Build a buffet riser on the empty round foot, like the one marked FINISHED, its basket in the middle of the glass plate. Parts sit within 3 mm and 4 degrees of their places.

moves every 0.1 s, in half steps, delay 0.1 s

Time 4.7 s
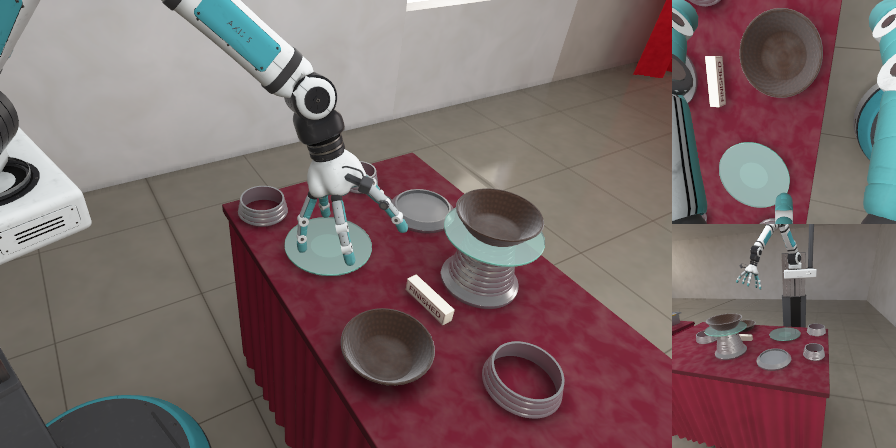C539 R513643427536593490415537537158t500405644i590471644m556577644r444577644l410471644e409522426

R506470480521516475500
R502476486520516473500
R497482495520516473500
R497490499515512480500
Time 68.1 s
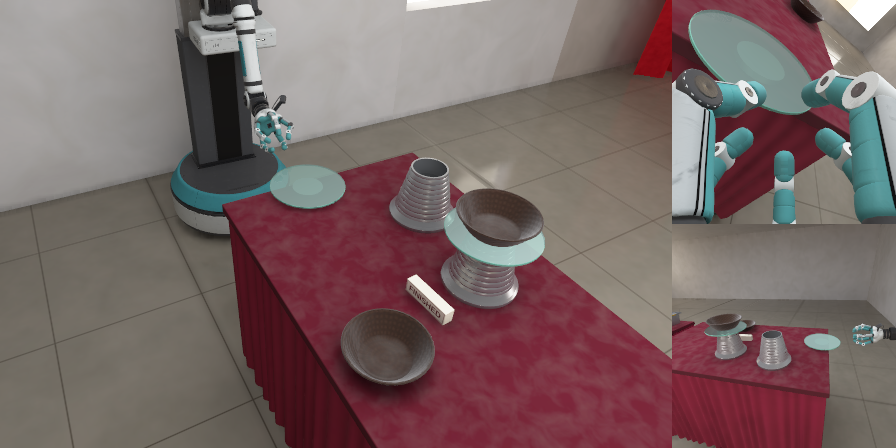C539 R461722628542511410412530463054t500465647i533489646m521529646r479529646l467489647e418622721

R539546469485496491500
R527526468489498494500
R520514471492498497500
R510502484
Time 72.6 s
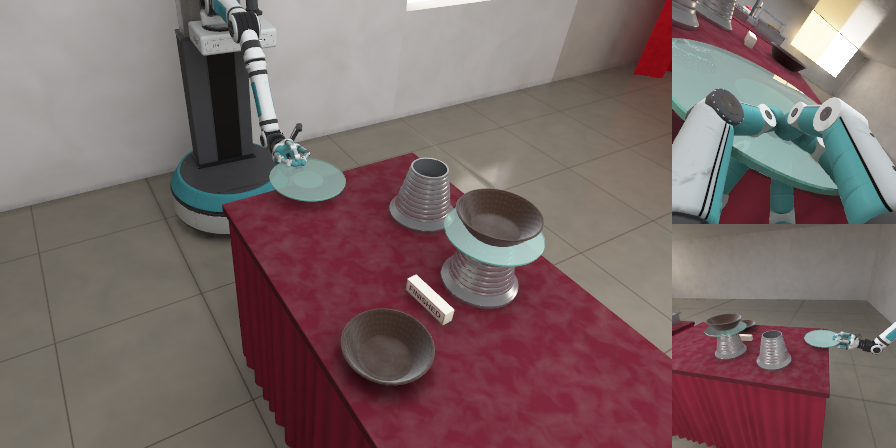C539 R477720603543486411417532455009t500487642i504497638m508506641r490510642l486500642e422649717

R518418501495498498500
R532408503495496498500
R543402502495494498500
R550402503497492497500
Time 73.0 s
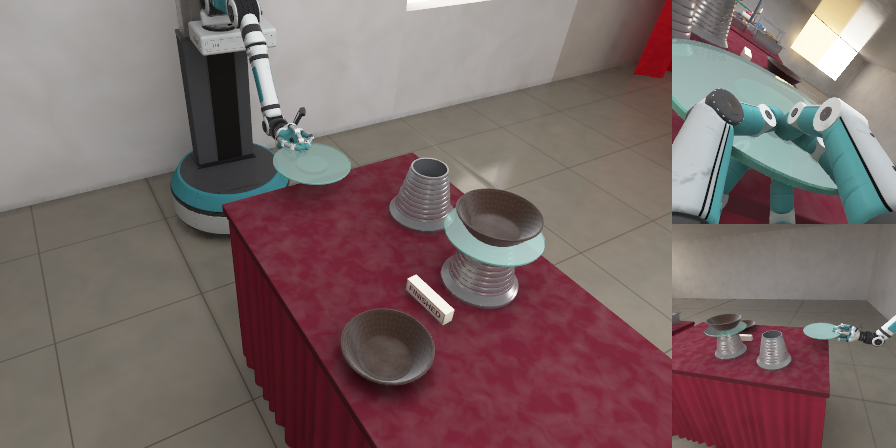C539 R484702604546485412418532452009t500487642i504497638m508506641r490510642l486500642e424635720

R549404501494494496500
R546412503494494496500
R538422502494494496500
R528438503
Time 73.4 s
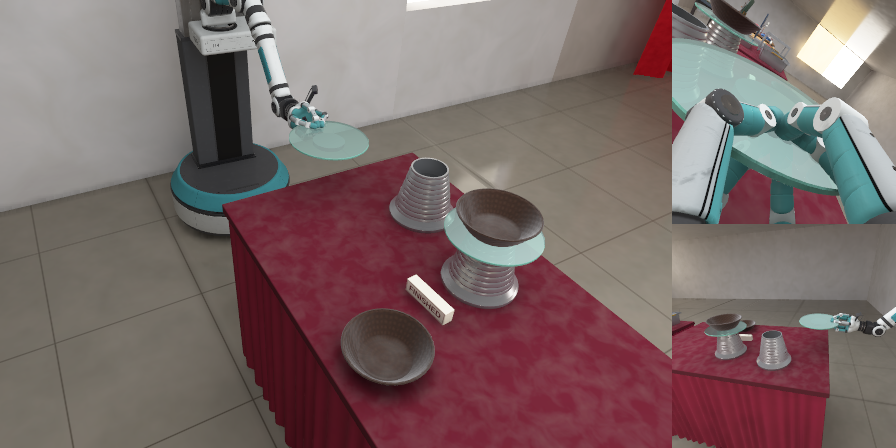C539 R494686604549485414420532449009t500487642i504497638m508506641r490510642l486500642e425625724

R521454502
R510474502497498497500
R500486500
hold
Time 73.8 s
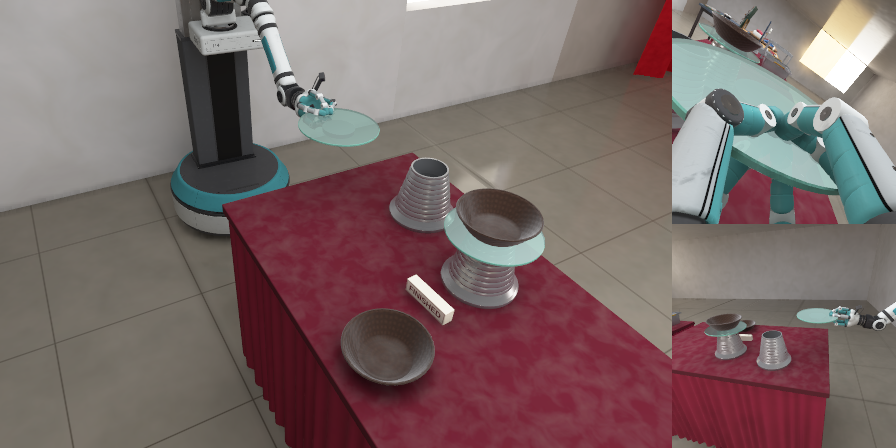C539 R498678604551484415421532447009t500487642i504497638m508506641r490510642l486500642e426623725

hold
hold
R498494501494500496500
B503501500
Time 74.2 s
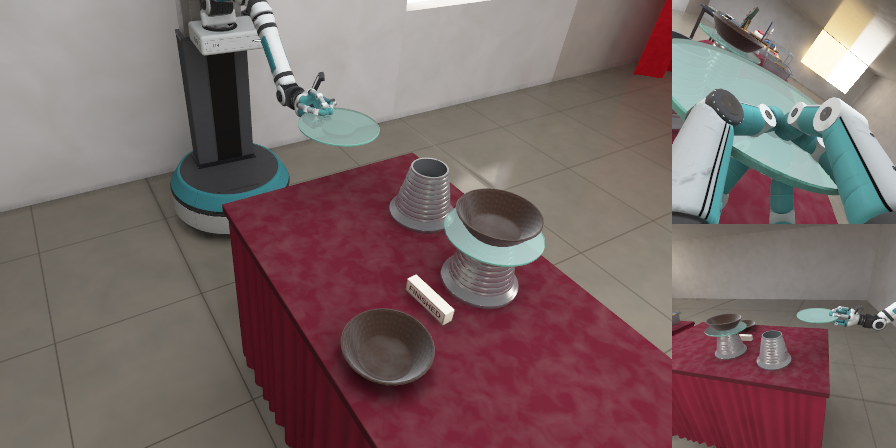C539 R498678604551484415422532447009t500487642i504497638m508506641r490510642l486500642e426623725

B509505500
R498494501 B518511500
B527517501
B535522501
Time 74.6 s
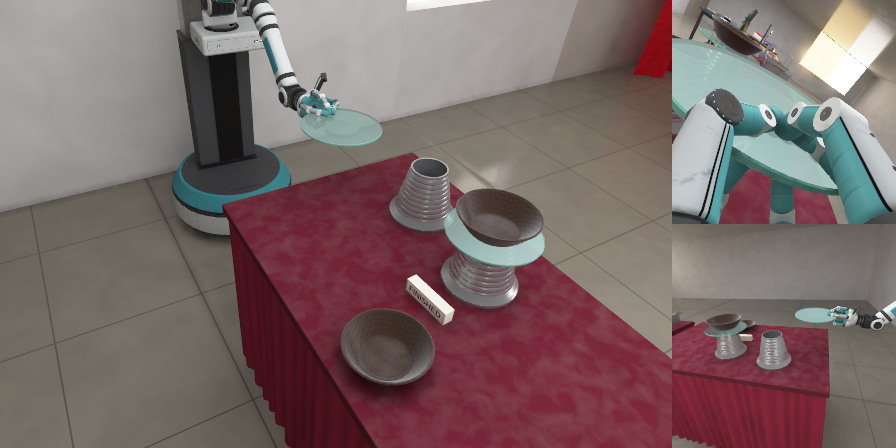C539 R503678601551483415422532447009t500487642i504497638m508506641r490510642l486500642e433624720

B541525501
B544527500
B545527501
B544527501
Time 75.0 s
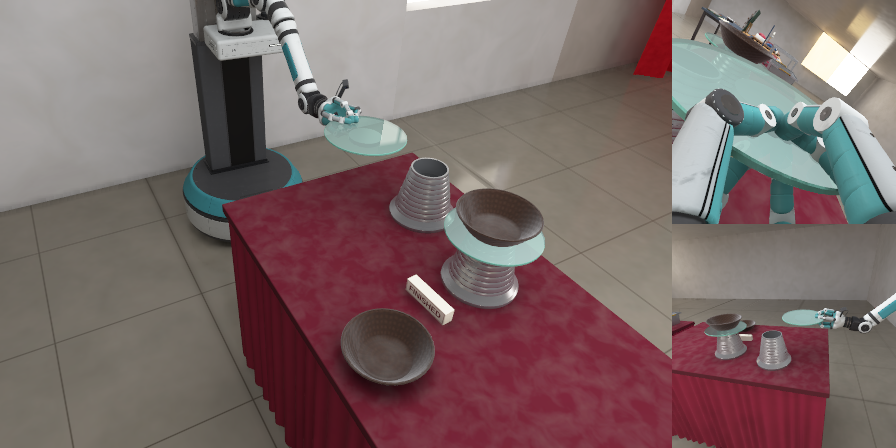C539 R522679590551484415422532447009t500487642i504497638m508506641r490510642l486500642e452623709

B541525501
B536522500
B530518500
B522513500
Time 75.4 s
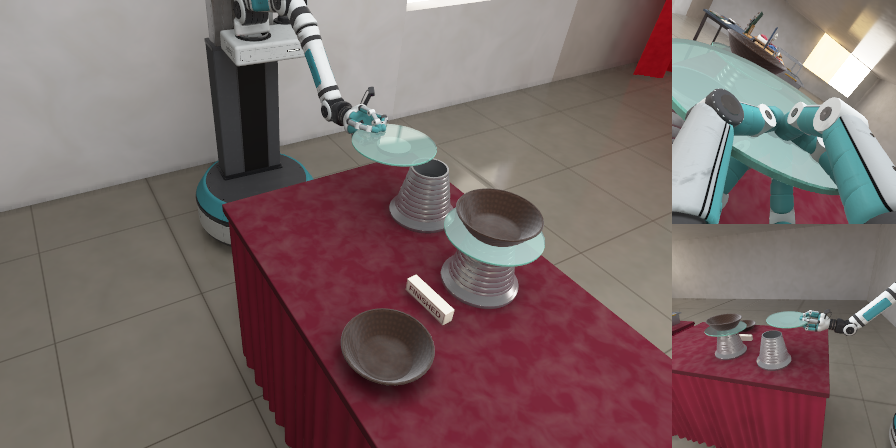C539 R541679578551483416422532446009t500487642i504497638m508506641r490510642l486500642e468623699

B512508501
hold
hold
hold
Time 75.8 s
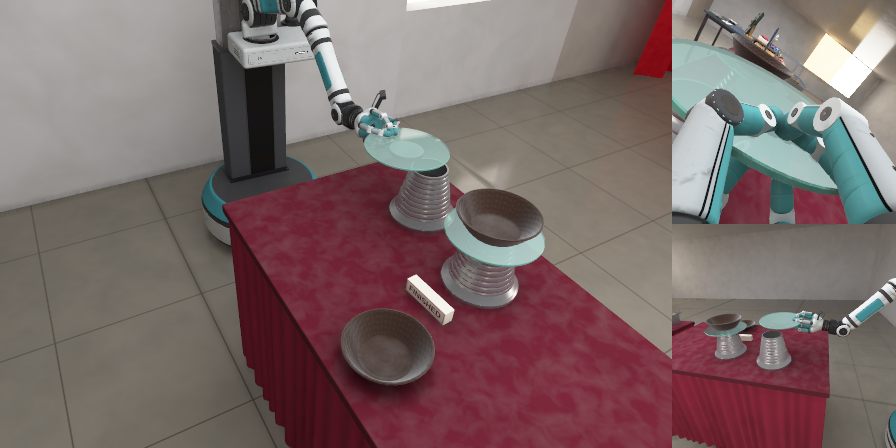C539 R544678577551483416422532446009t500487642i504497638m508506641r490510642l486500642e472623697

hold
hold
hold
hold
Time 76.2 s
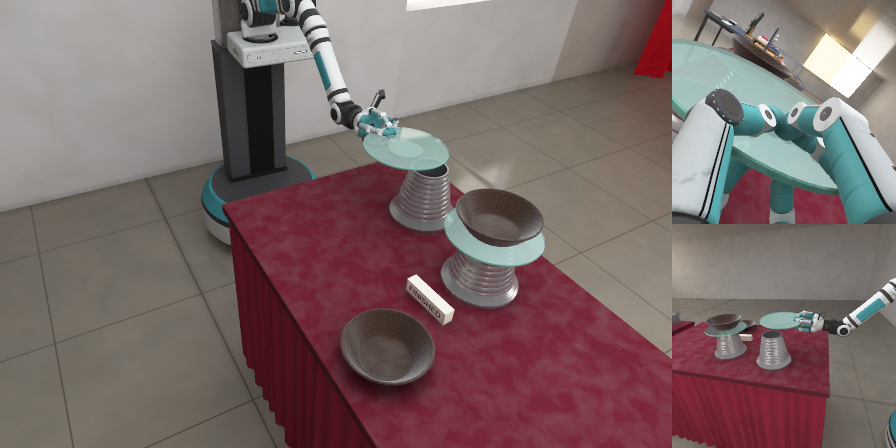C539 R545679577551483416422532446009t500487642i504497638m508506641r490510642l486500642e472623697

hold
hold
R513496500497498497500
R533498500498496496500
R551500501499494494500
